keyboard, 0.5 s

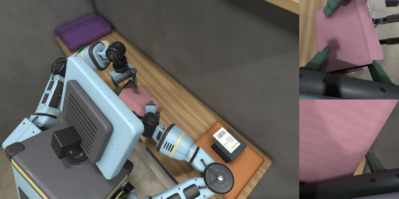R 2 776 414, 5 65 76, 4 -76 65, 64. L -117 679 475, 15 95 -28, -80 -5 -60, 84. Base. Camera 890, -1 85 52, 100 1 0

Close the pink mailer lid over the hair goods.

R> x6 L> f6 s1 k1 q1 j1 x1
